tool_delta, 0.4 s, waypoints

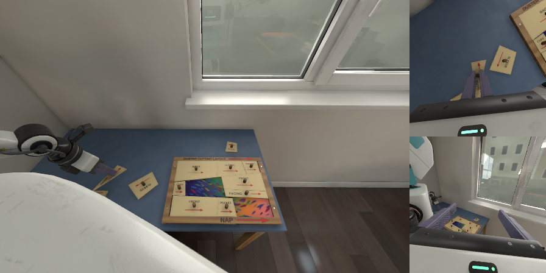R 435 64 -89, -47 13 87, 88 8 46, 128. L -369 496 289, 10 97 24, 92 0 -40, 11. Base. Head 26 46. Camera 586, 0 72 70, 100 0 0

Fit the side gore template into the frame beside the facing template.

R500500500 L566638517491500535489 B500500500 E499499
